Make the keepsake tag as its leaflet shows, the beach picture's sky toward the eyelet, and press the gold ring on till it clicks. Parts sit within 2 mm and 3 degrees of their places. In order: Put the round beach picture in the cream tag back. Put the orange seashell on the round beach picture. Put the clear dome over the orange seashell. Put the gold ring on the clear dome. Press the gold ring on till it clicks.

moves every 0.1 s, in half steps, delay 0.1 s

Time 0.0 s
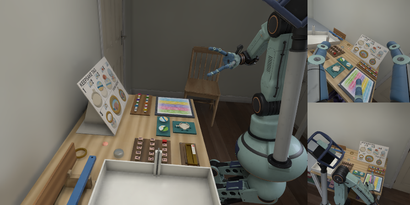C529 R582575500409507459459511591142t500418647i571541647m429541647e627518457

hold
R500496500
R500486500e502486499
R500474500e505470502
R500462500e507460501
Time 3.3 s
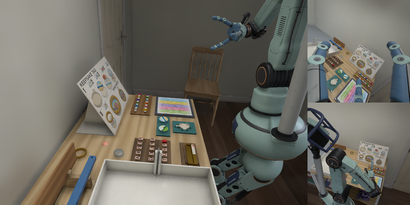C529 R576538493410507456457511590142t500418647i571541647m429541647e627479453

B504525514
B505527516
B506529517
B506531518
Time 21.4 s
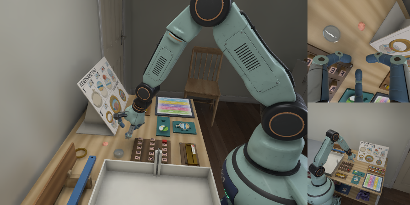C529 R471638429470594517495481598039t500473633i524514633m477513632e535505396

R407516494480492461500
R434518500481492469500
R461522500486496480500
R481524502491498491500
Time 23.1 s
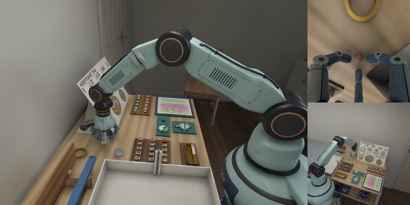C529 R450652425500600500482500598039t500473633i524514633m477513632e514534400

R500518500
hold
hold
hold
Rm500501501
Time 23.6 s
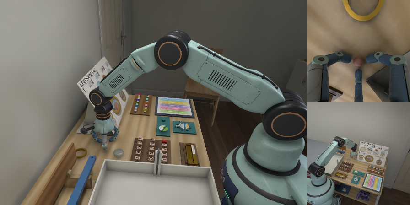C529 R450655425500600500482500598038t500473632i523513632m477513632e513537400

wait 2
Rt500505501i496498501m504498501
hold
Rt500504500i496498500
Rt500503500i496497500m504498500
Ri496498500m504498500
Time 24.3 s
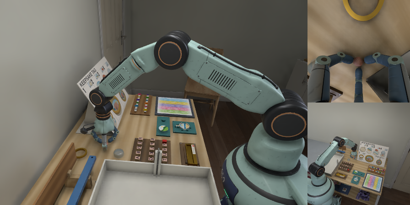C529 R450655425500600500482500598029t500478632i519511632m480511632e513537400

Rt500503501i496498501
Rt500503501i496498501m503498501
Rt500503501i496498501m503498501
Rt500499500i496497500m500500501
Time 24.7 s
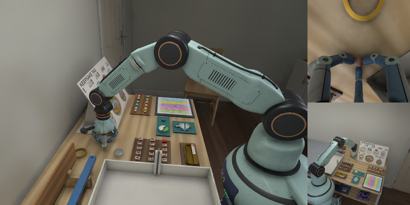C529 R450655425500600500482500598021t500481633i515509633m484509632e513537400

R500506500t500501499i498499499m502499499
Ri497498497m503498497
Rt500502499i498499498m503499498
hold
hold
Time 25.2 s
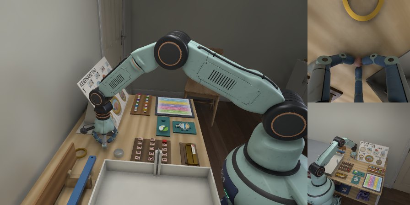C529 R450655425500600500482500598021t500480632i515509632m484509632e513537400

hold
R500502500
R500500500
R500498500
R501496497500506500500
R498498492500514500500
R496500486500522500500
R495500485500530500500
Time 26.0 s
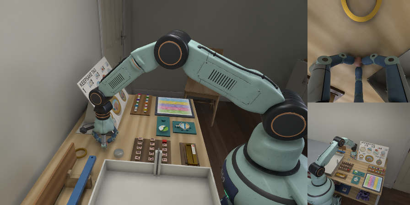C529 R450654424500600500487500599021t500480632i515509632m484509632e513536399

R497498484500534500500
R496500482500534500500
R496500482500532500500
R497500484500526500500
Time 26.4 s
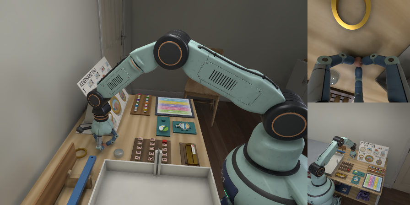C529 R449654421500600500511500599021t500480632i515509632m484509632e513536397

R498500490500518500500
hold
hold
Ri498499499m502499499
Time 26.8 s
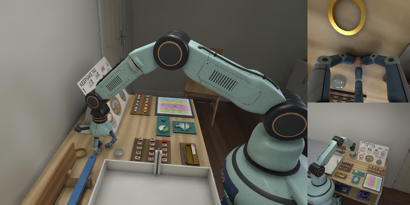C529 R448654418500600500525500597021t500480632i515509632m484509632e512536396

Rt500501500i499500500m501499500
Rt500499500i501501500m499501500
Rt500496500i503502500m497502500
Rt500494500i505503500m495503500
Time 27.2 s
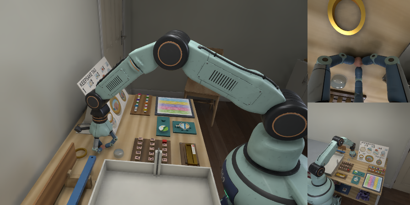C529 R448654418500600500525500597022t500480632i515509632m483510632e512536396

Rt500494500i508504500m494503500
hold
Rm497502500
hold
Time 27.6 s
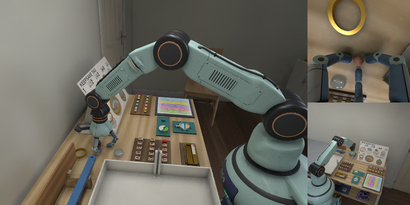C529 R448654418500600500525500597036t500474632i522513632m478513632e512536396

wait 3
R500498500
hold
R500494500
R500482500
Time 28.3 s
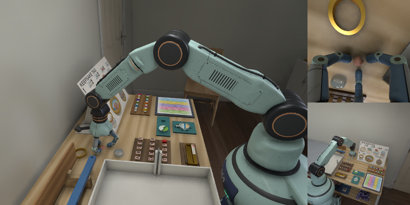C529 R448654418500600500525500597038t500473632i523513632m476514632e512536396

R499470498500496500500
R497472495500482500500
R494480492500466500500
R493490490500452500500
